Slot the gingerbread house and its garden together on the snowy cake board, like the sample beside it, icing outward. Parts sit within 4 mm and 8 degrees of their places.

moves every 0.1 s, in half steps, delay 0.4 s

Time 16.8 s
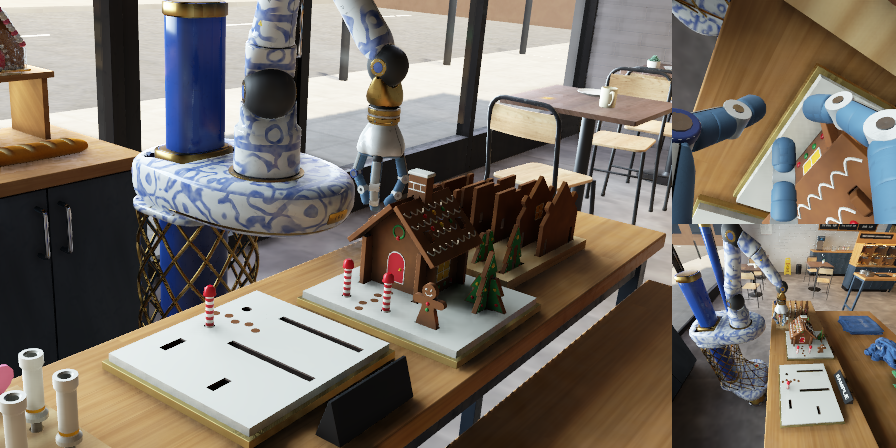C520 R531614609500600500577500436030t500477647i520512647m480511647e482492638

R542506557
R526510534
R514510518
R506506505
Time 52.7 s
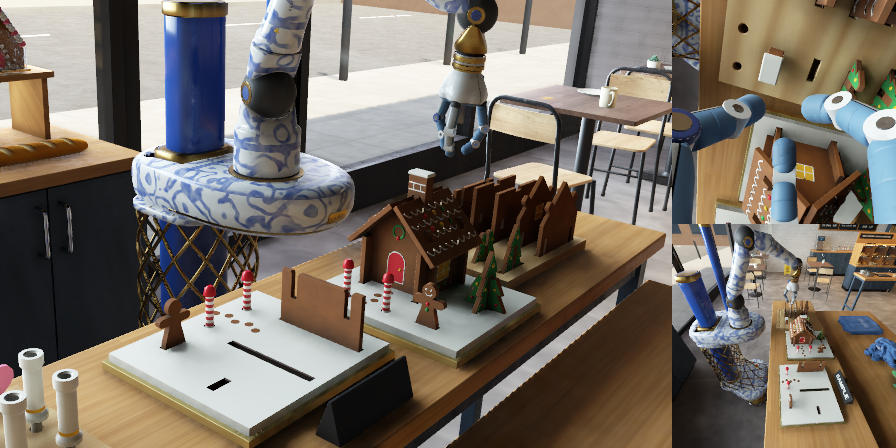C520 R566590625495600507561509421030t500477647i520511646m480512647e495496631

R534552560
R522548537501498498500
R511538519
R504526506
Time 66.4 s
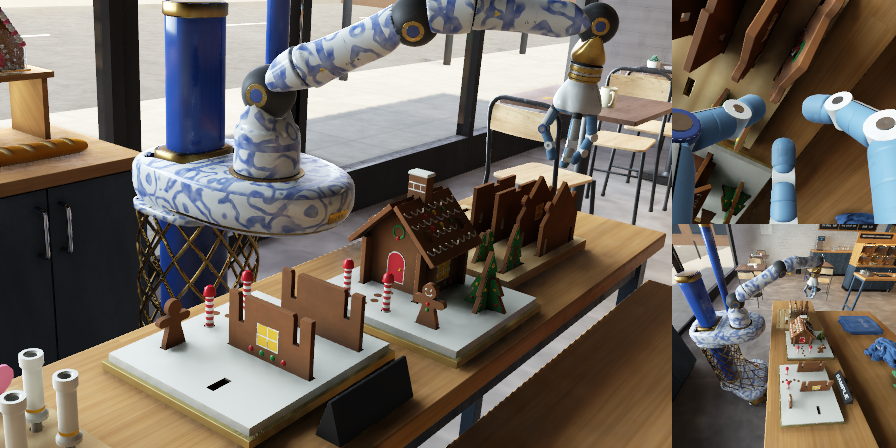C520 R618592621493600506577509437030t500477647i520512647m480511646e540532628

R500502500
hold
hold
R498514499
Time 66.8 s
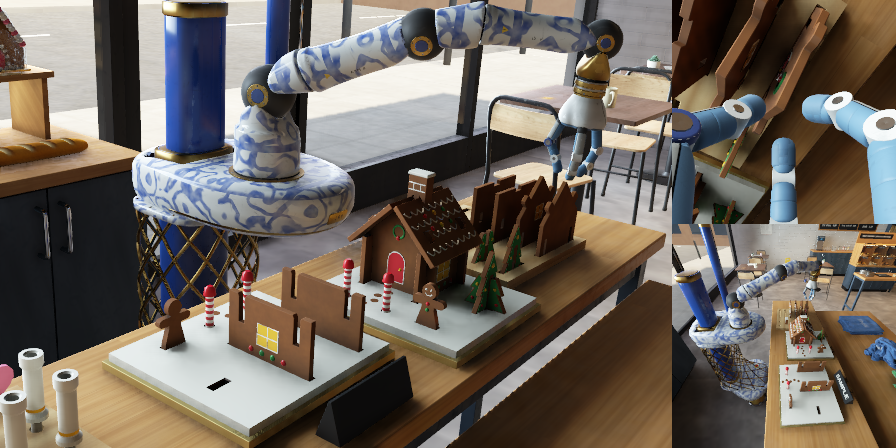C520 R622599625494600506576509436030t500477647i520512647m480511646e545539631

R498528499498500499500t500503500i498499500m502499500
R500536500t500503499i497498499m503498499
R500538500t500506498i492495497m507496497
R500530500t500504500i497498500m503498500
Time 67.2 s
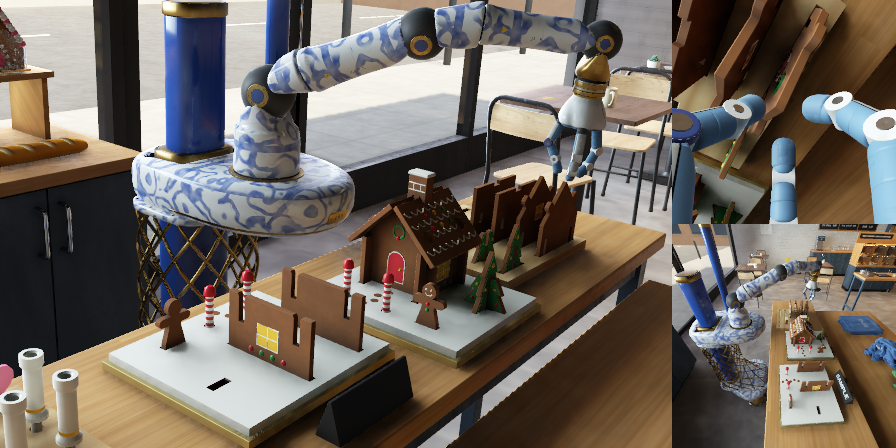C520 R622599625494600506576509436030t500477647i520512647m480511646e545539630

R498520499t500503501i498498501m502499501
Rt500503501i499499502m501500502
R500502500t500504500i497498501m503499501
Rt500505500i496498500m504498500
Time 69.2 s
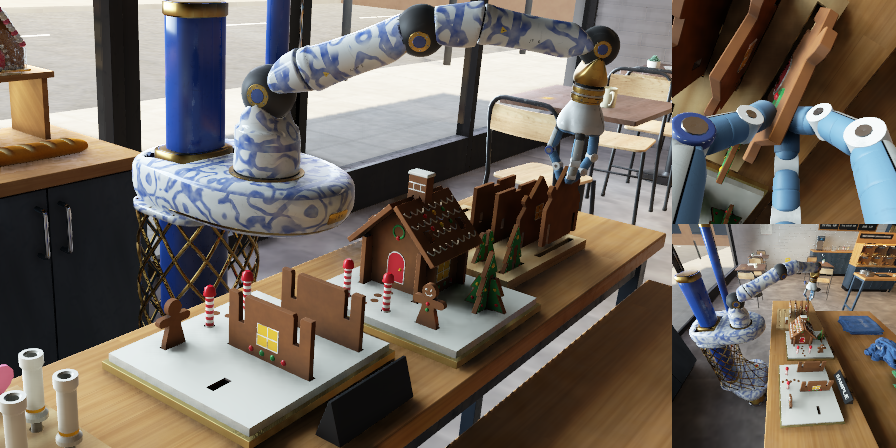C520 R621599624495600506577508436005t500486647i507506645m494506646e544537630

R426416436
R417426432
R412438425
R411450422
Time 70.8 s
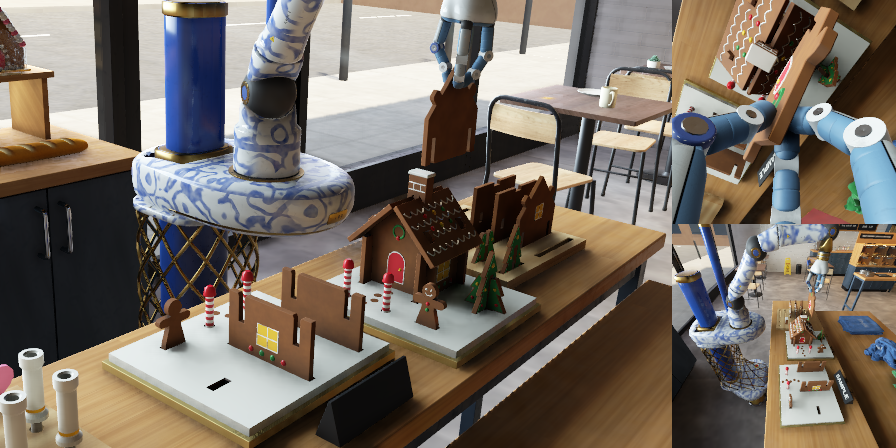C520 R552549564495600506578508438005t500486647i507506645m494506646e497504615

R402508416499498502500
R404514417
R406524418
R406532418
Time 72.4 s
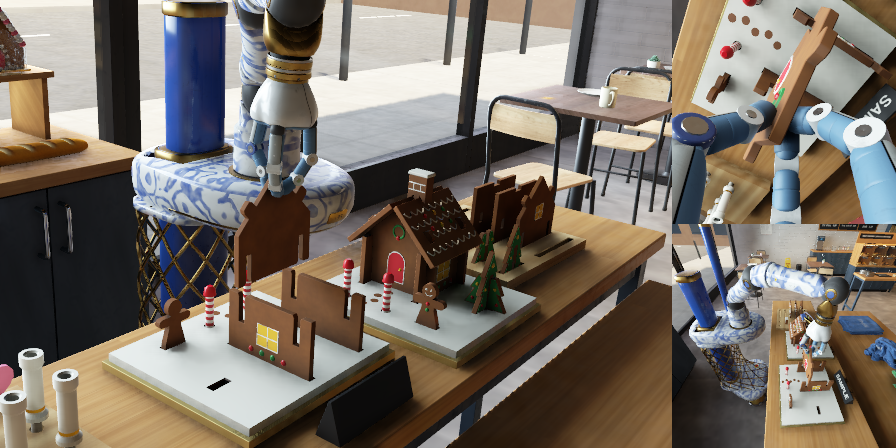C520 R488581510494600506580508440005t500486647i507506645m494506646e474524585

R499506502
R497512501499500502500
R498518499
R502526501
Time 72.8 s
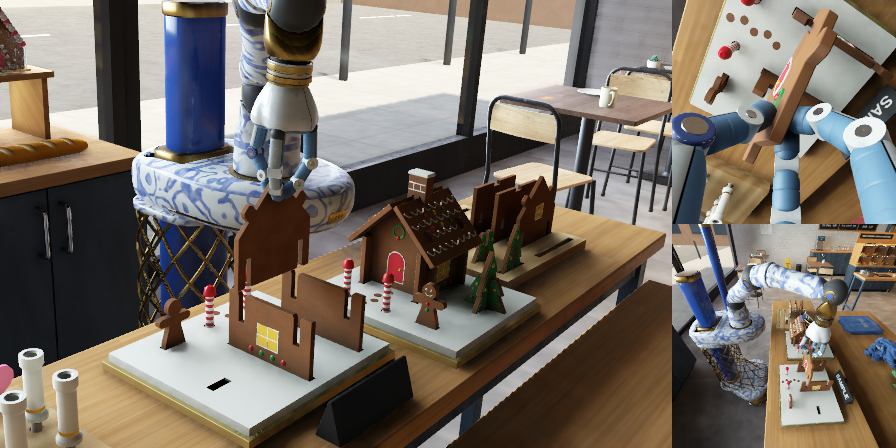C520 R489582510494600505580508440005t500486647i507506645m494506646e473524586

R500532500
R500534500
R500532500
R500524500
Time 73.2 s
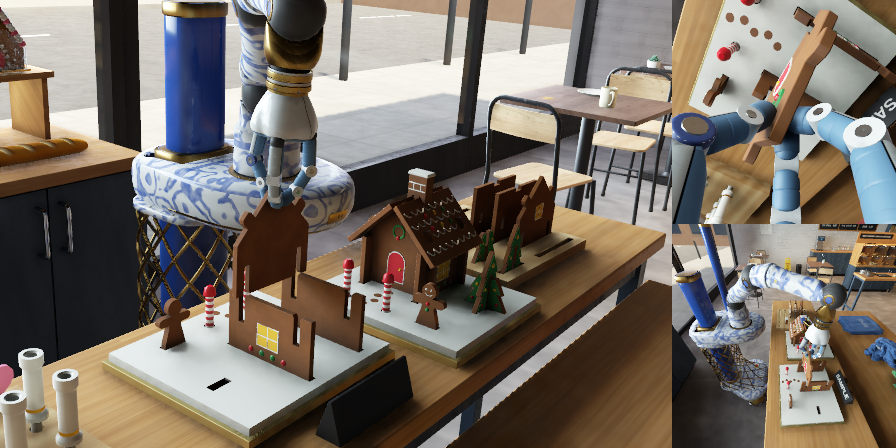C520 R488585510493600505580509440005t500486647i507506645m494506646e473524586

R499518502
R500518500
R500522500
R500526500
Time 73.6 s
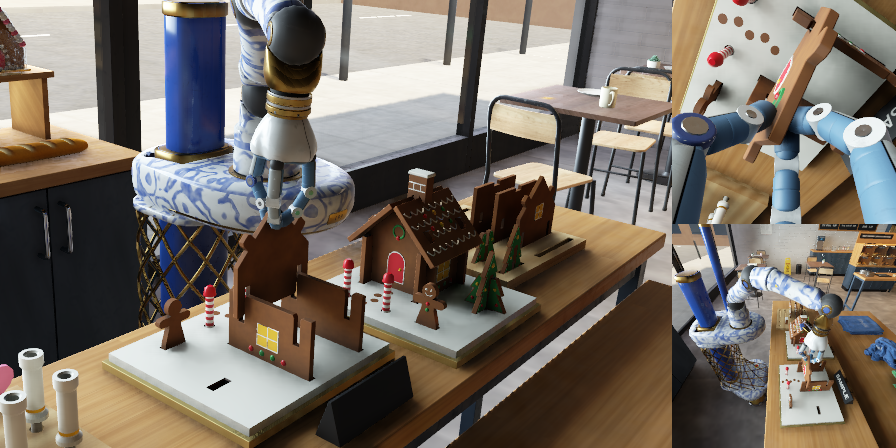C520 R488593510493600505580509440005t500486647i507506645m494506646e472524585

R500528500
R500528500
R500524500
R500518500
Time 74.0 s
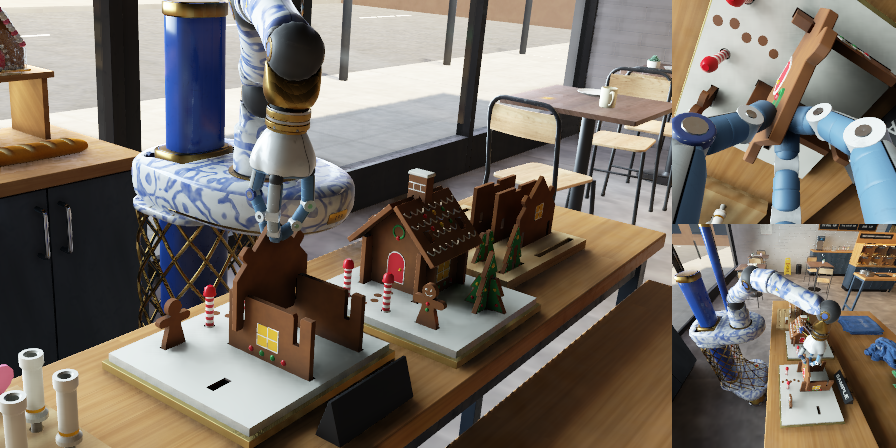C520 R488598510493600505580509440005t500486647i507506645m494506646e472525585

R500512500
R500506500
R499502502
hold
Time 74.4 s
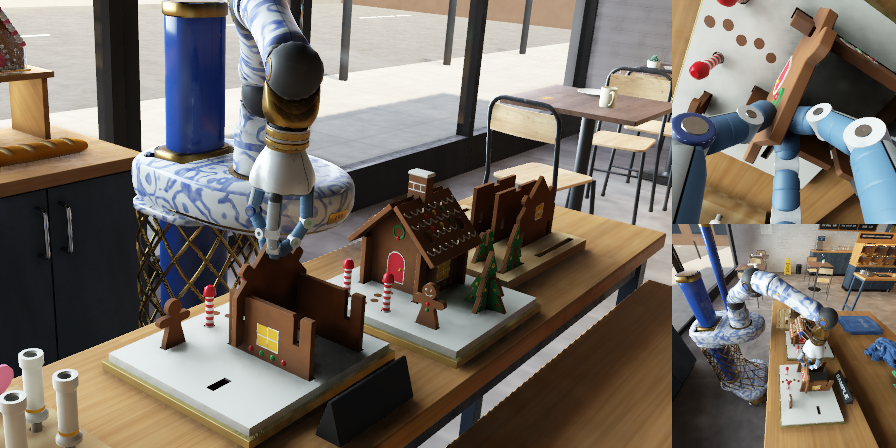C520 R488604510493600505580509440005t500486647i507506645m494506646e472526584

R500498500
hold
Rt500507497i495496497m506494496
Rt500502499i498499499m502498499
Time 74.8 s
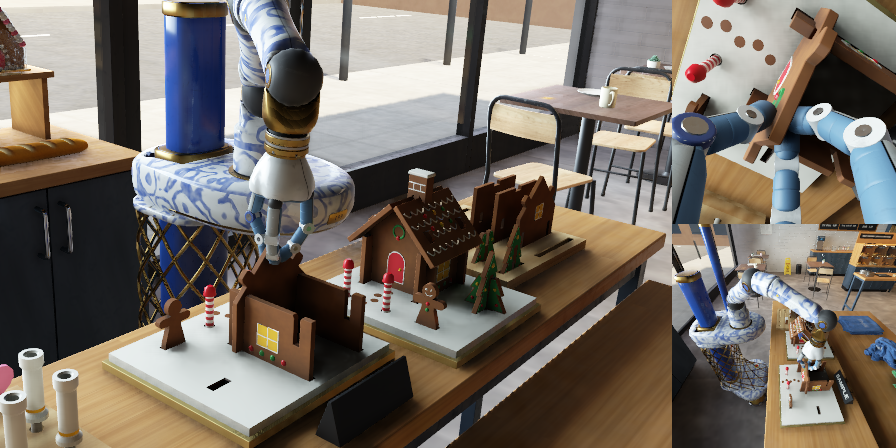C520 R488605510493600505580509440005t500486647i507506645m494506646e472526584

Rt500499500i501500500m499500500
Rt500499500i501501500m499501500
Rt500499500i502501500m498501500
Rt500498500i502501500m498501500
Rt500495499i506503500m493503500
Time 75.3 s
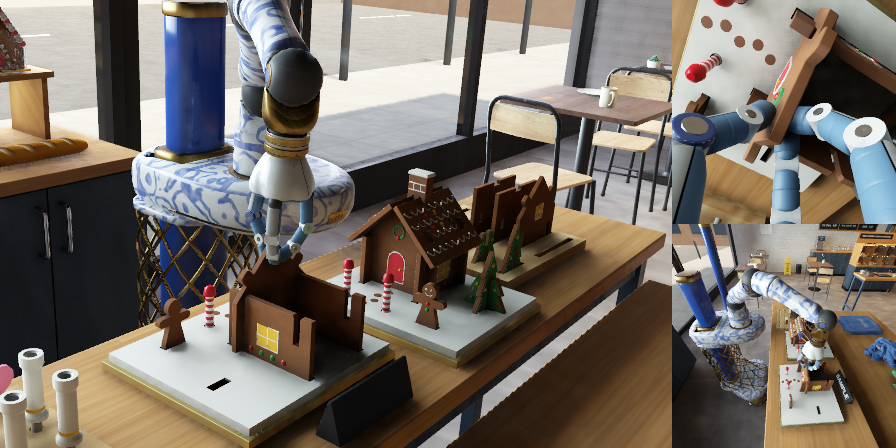C520 R488605510493600505580509440006t500485647i507506645m494506646e472526584

Ri507502501m492503500
Rt500498499
Rt500501500i504501501m495501500
Ri503501501
Rm498500501
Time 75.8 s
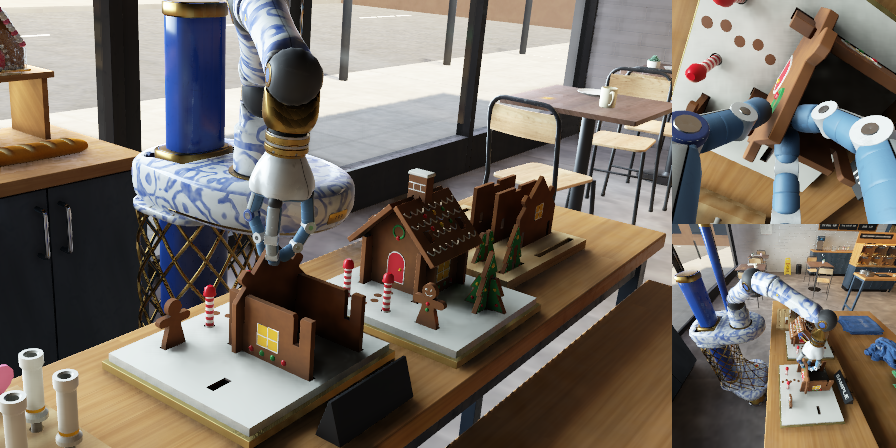C520 R488605510493600505580509440015t500480647i511509645m489509646e472526584

hold
hold
R500486500t500496500i503501500m497501500
R502470501
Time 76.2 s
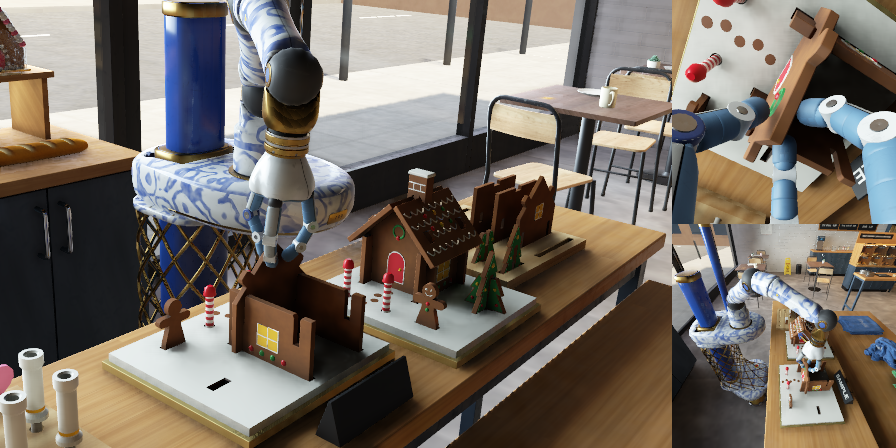C520 R488605510493600505580509440023t500480646i516510646m483510646e472526584

R503446504t500497500m498501500
R509428509
R527426528
R547432546
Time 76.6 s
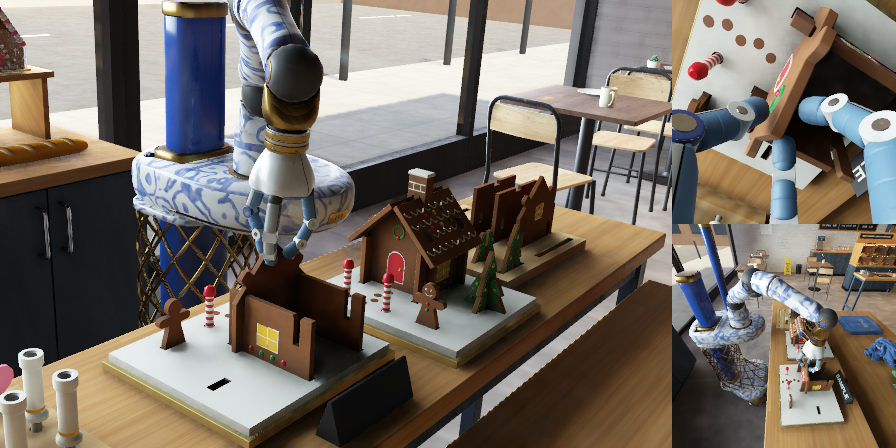C520 R488603510493600505580508440026t500479646i518511646m481511647e472526584

R564444566
R576458578
R584470584e517454552
R587478588e517462548
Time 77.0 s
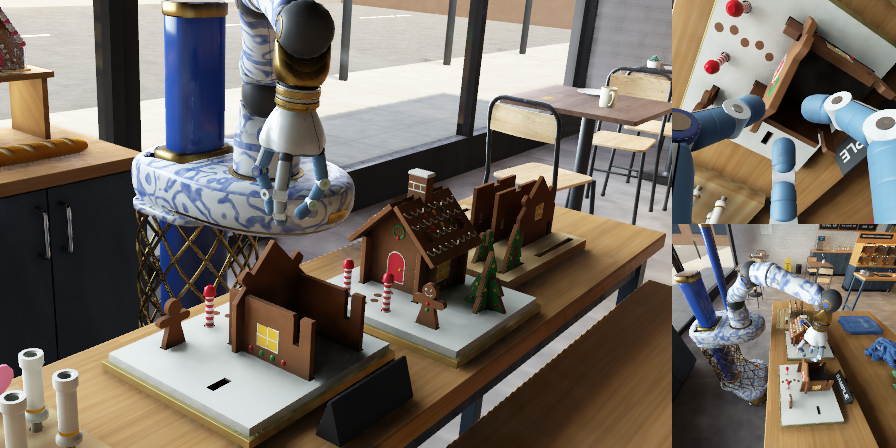C520 R493588514493600505580508440029t500477646i520511646m480511647e473521588

R585486587
R585492587503502499500
R587494588
R586496585
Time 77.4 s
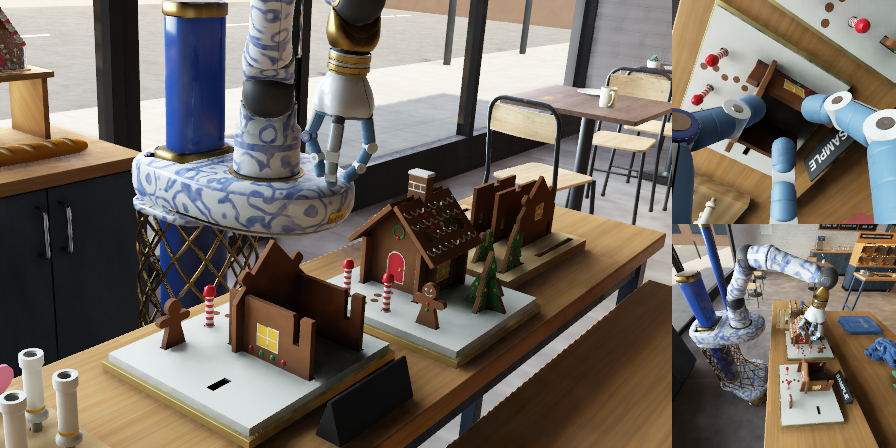C520 R510580531493600504580508440029t500477646i520511646m480511647e478509600

R588500586501502498500
R586502585
R587502588
R589504588500502500500
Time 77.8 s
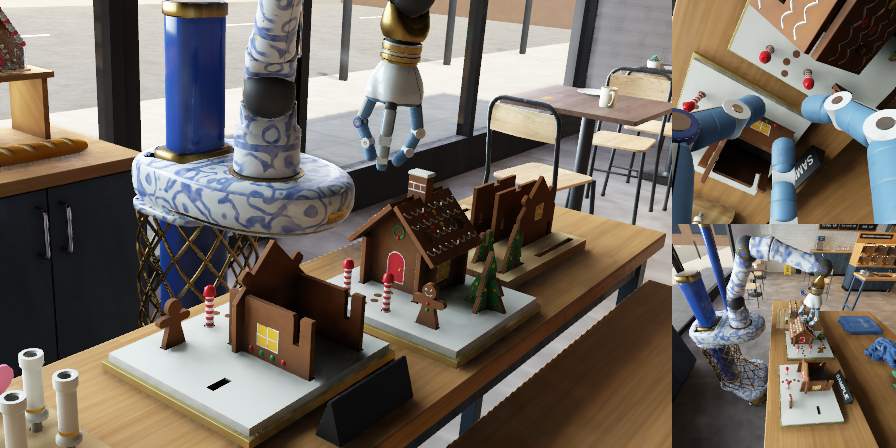C520 R527578548493600505579509439029t500477646i520511646m480511647e483503610

R587506588
R586506585503502499500e533508505
R586508585e537512502
R586510585501502498500e544514505
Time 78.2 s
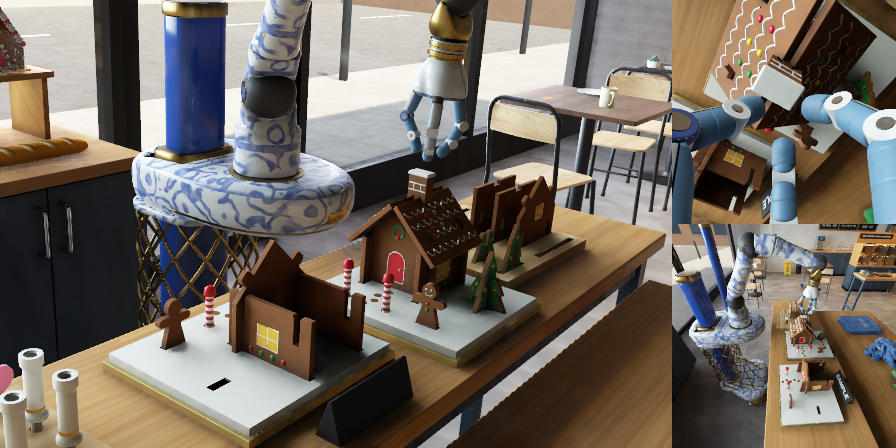C520 R549578570493600505578508438029t500477646i520511646m480511647e490501616

R585510587
R587510588501502498500
R586514585501502498500
R586518585
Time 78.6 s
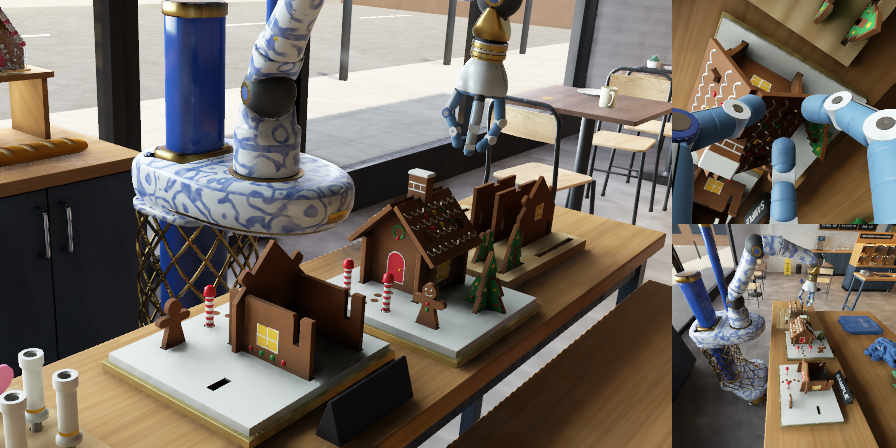C520 R568580589493600506577509437029t500477646i520511646m480511647e498502618

R588522586
R586526585
R578532579
R568538567
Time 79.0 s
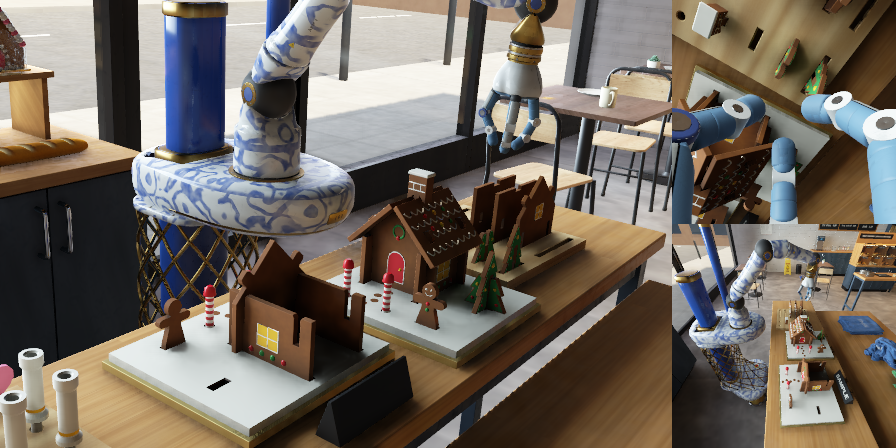C520 R588583608493600506576509436029t500477646i520511646m480511647e511507620

R551542551
R535544534
R516536517
R506524505
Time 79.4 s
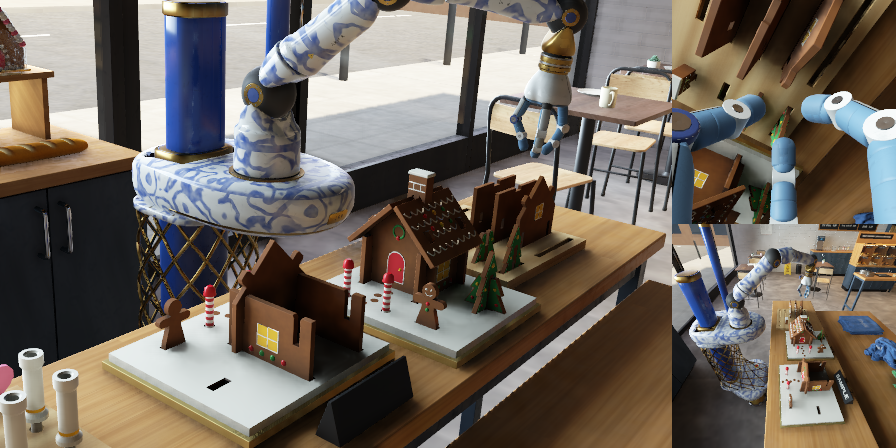C520 R606589626493600506576509436029t500477646i520511646m480511647e527517626

hold
R501502498
hold
hold
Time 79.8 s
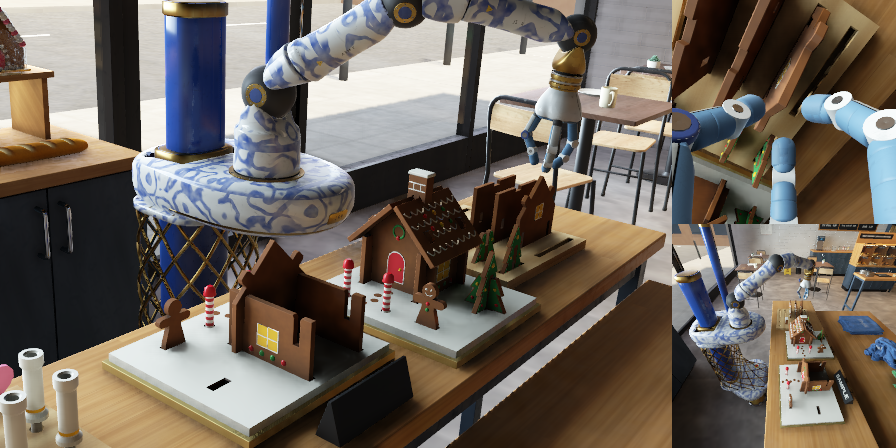C520 R612598633493600506576509436029t500477646i520511646m480511647e536524629

R498514499
R498528499t500502500i498499500m502499500e501508489
R500536500500502500500t500502499i497498499m504498498
R501538498t500506498i493496497m508495497
R500532500t500504500i497498500m504498500
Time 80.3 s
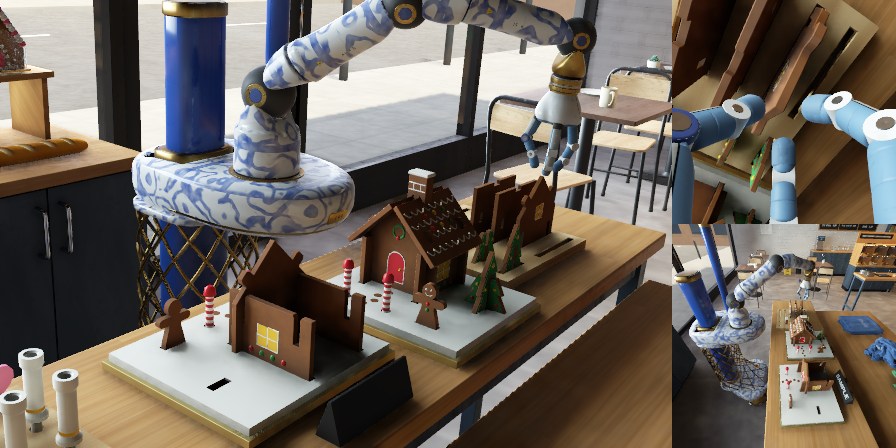C520 R613599633494600506576509436029t500477646i520511646m480511647e536525629

R500520500i498499501
R500510500t500502502i499500502m501499502
Rt500503501i497499501m503498501
Rt500505500i496498500m504498500
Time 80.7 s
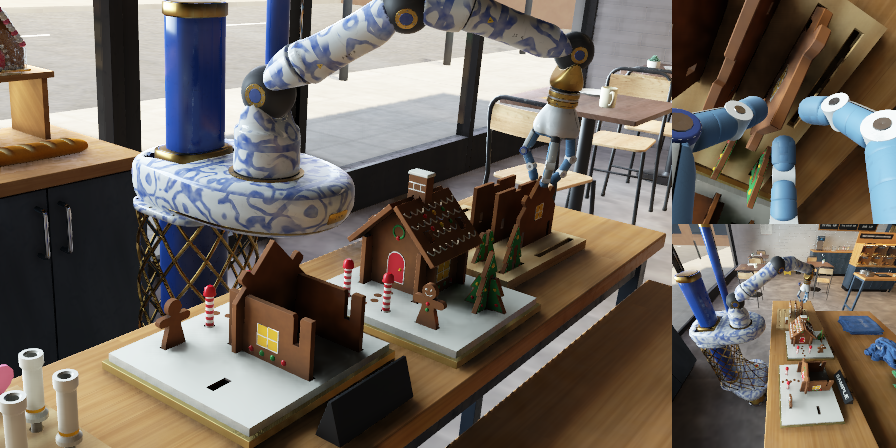C520 R613606633494600506576509435023t500479646i517509645m484509645e537527627

Rt500506500i496497500m505497500
Rt500501500i496497500m505497500
Ri500500499m506496499
Ri500500499m506495499
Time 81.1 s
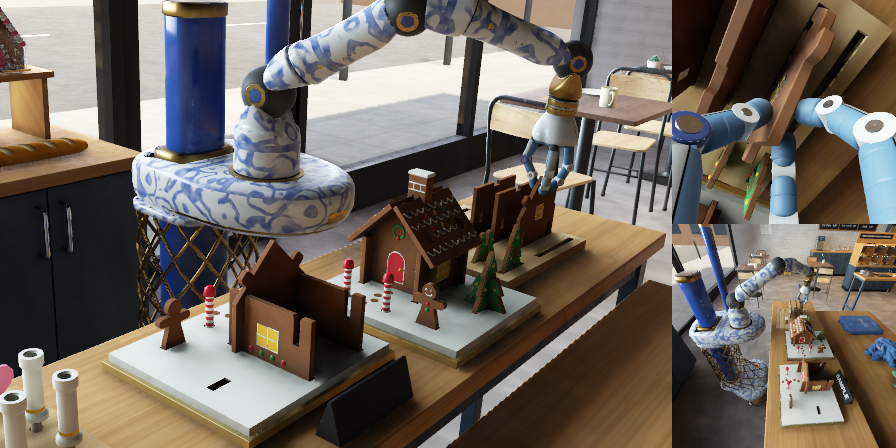C520 R613609633494600506576509435017t500483647i514508647m486508647e537528627

Rt500503498i499499499
Rt500507497i494496498m506496496
Rt500510496i490494496m509494494
R498496499t500512495i489493494m511492492
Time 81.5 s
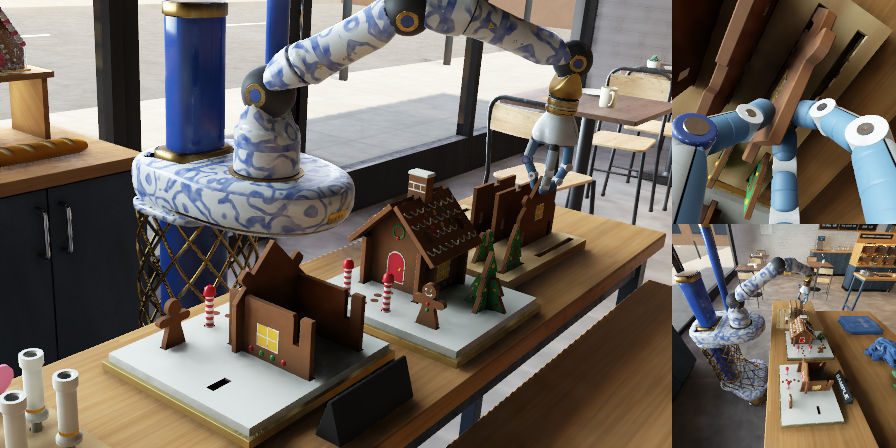C520 R613609633494600506576509435011t500484648i511507647m490507648e537528627

R498484499m509492493
R500466500m509492493
R498434499
R494406493
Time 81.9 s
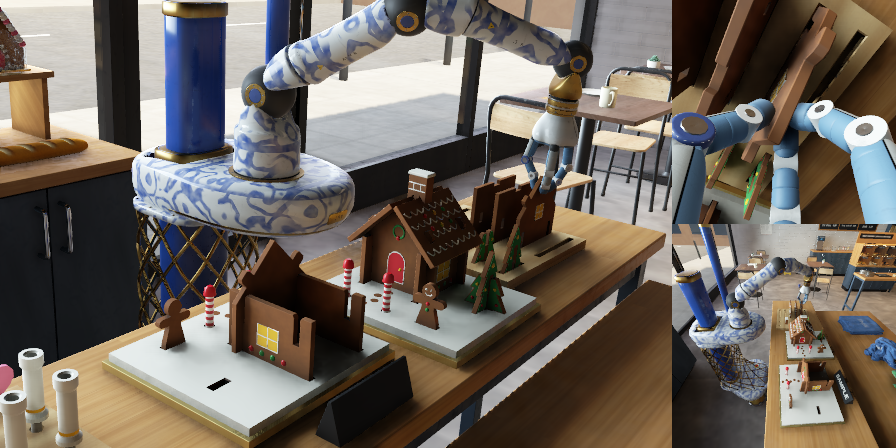C520 R613609633494600506576509435006t500485647i508506646m494506647e537528627

R488388483
R480382473
R470384457
R459394441
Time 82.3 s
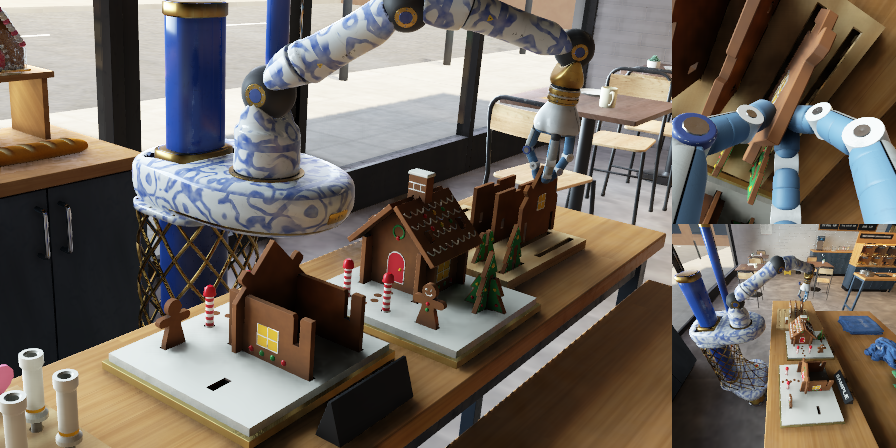C520 R613601632494600506576508435005t500485647i507506645m495506646e536525628

R447410426
R438426415
R434444407499498502500e453478464
R430458400499496502500
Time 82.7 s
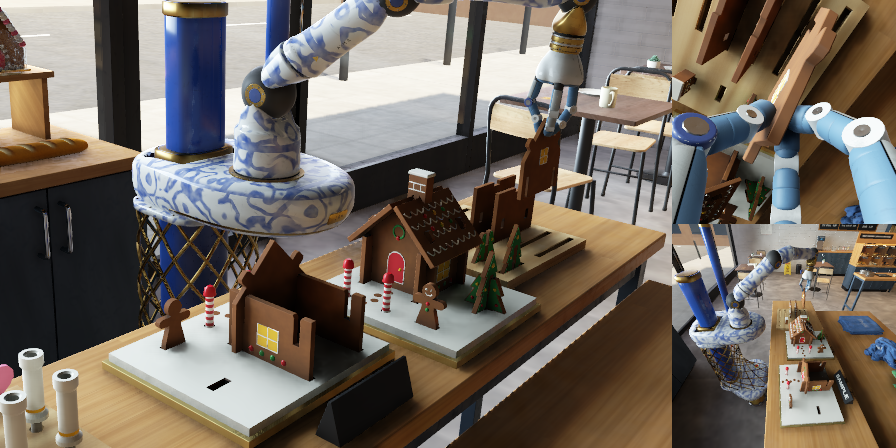C520 R608576626494600506576508436005t500485647i507506645m495506646e530519629

R425472396
R423482395500498500500
R423494395
R423504395499498502500
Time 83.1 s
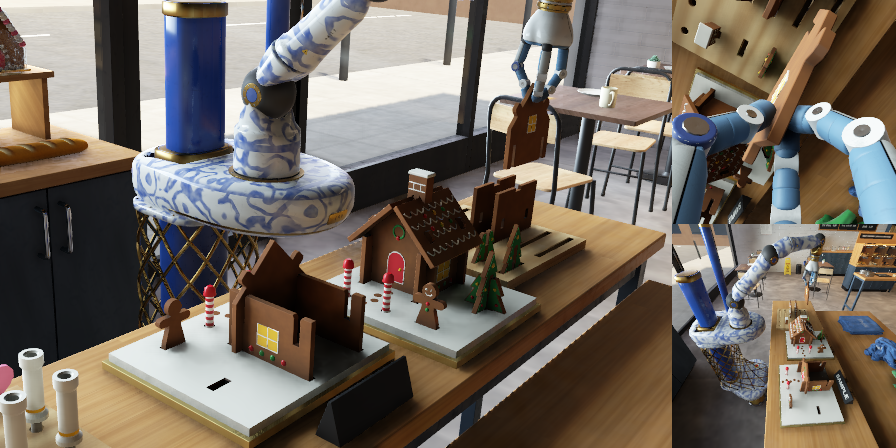C520 R595559608495600506576508436005t500485647i507506645m495506646e521513623

R425512396499496502500
R425520401
R424526400499498502500
R425526401
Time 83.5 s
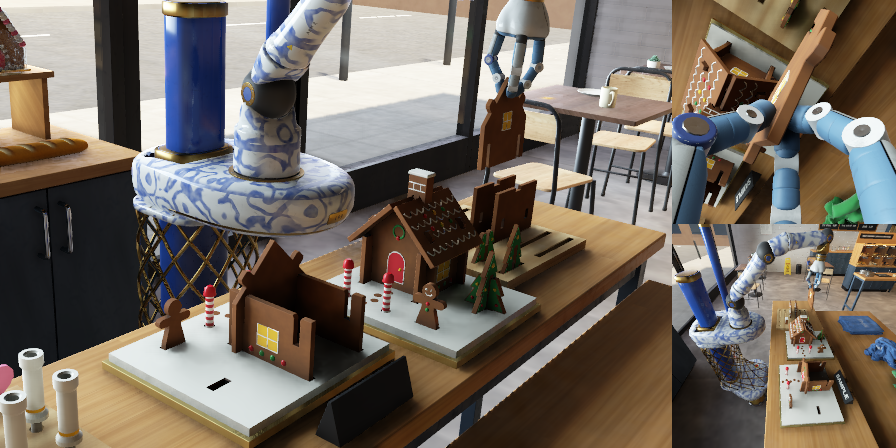C520 R578555585495600506578508437005t500485647i507506645m495506646e510509616

R425528401e470520457
R423532401500498500500e469524452
R425532405e475528455
R431530412e482532458
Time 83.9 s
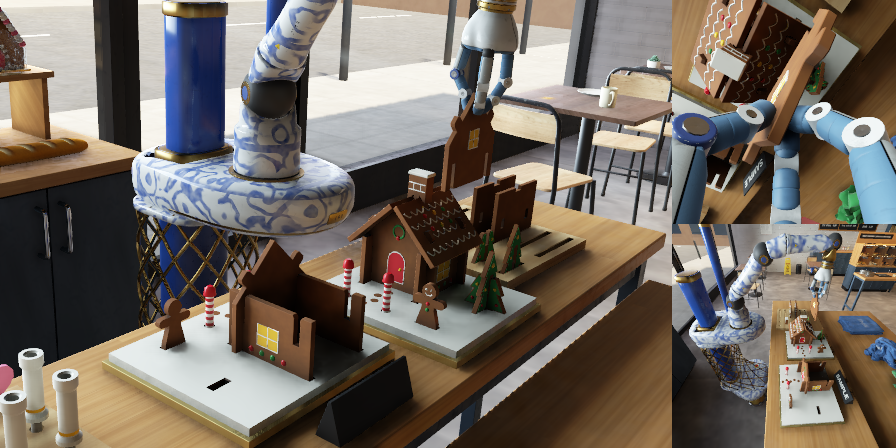C520 R561559563494600506579508439005t500485647i507506645m495506646e502509608

R444524427497500501500e488532464
R457520442
R471514462m508492494
R483508479
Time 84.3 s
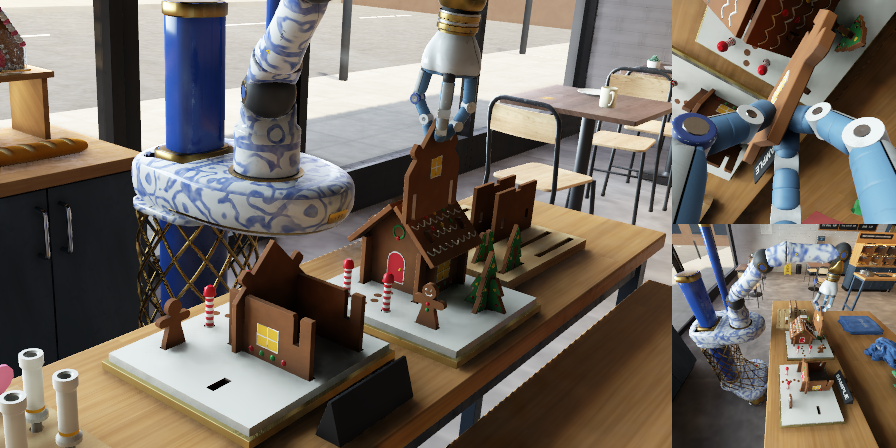C520 R544566541494600506580508440005t500485647i507506645m495506646e495515598

R491502491
hold
hold
R502498501
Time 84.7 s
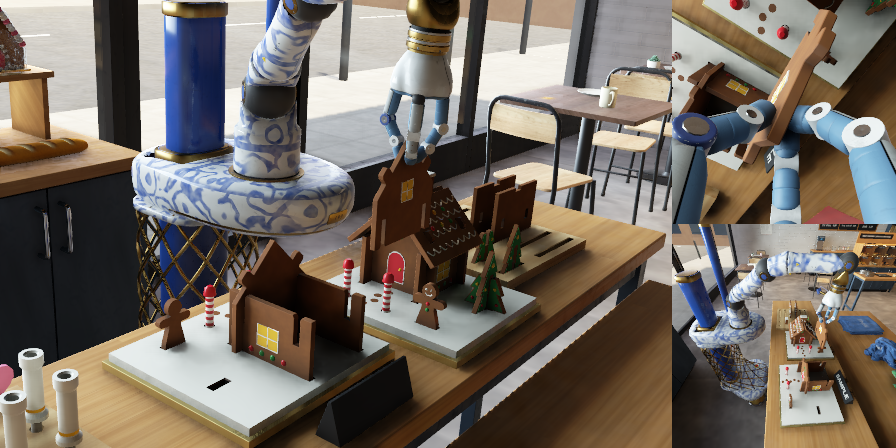C520 R534571528494600506580508440005t500485647i507506645m495506646e493521591

hold
B500494500
B500484500
B500473500
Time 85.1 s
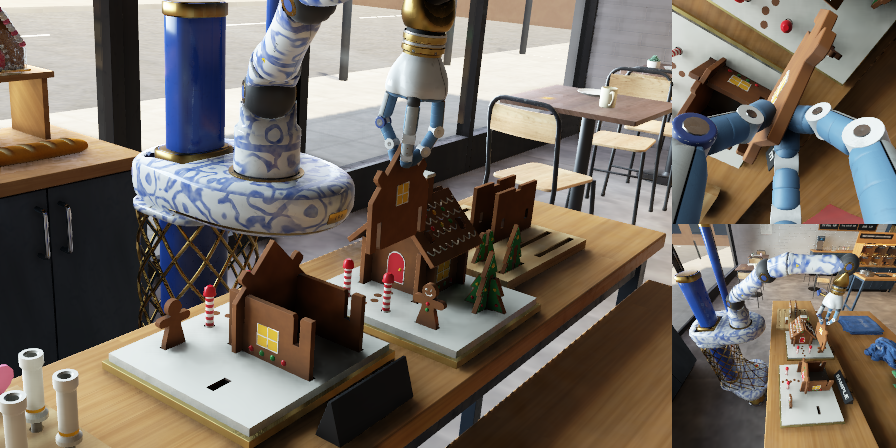C520 R533572526494600505580508440005t500485647i507506645m495506646e493522591

B500464500
B500457501
B500453501
B500454500
